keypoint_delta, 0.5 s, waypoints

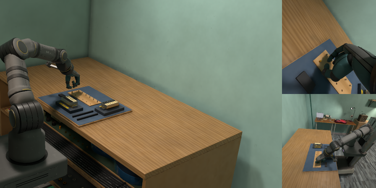R -254 800 1912, 0 100 -1, 61 1 79, 1, tips 15 29 91, 16 50 92, 6 36 62. Base. Camera 843, 4 38 92, 100 -10 0

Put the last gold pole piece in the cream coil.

R497525514503500506498499498t500500500m499500501 B500500500
